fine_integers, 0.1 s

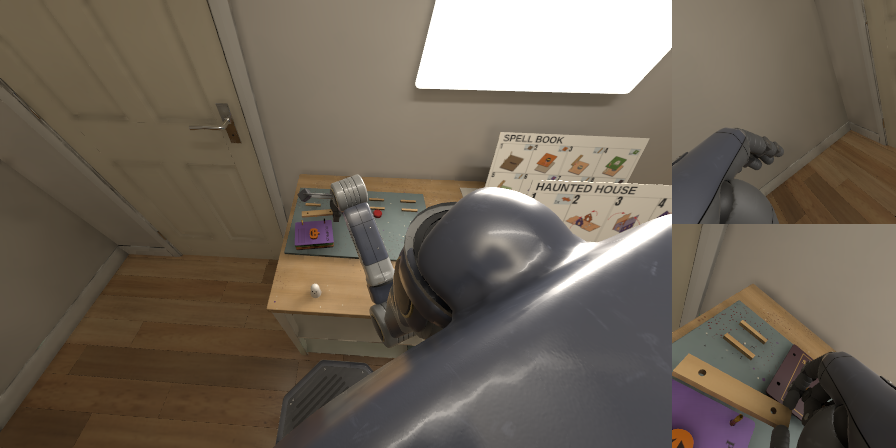R 449 -365 74, 5 3 -100, 77 -64 2, 7, tips 18 31 106, 18 63 108, 6 44 63, -10 42 56, -22 41 51. L 310 393 299, 35 -11 -93, -84 -48 -25, 96, tips 15 12 123, 21 -106 124, 4 -106 125, -13 -107 122, -28 -104 102. Base. Head -41 52. Camera 89 -49 628, 46 -41 -78, -66 -75 0
44948,-36471,7398,-28349,-13339,-906,721,1813,3129,10597,1827,6250,10764,634,4449,6276,-986,4229,5615,-2170,4149,5091,31031,39308,29879,-25729,15586,-5527,9600,1501,1197,12309,2110,-10564,12424,399,-10618,12530,-1256,-10691,12154,-2816,-10436,10223,0,0,0,-7202,9021

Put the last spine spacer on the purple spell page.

45457,-34328,7058,-28243,-13355,-998,0,1770,3349,10445,1828,5751,10564,635,4458,6278,-993,4289,5563,-2098,4067,5139,31034,39313,29874,-25736,15591,-5533,9600,1500,1195,12310,2110,-10563,12425,399,-10616,12531,-1257,-10692,12153,-2816,-10435,10223,8,3,-2,-7190,9020
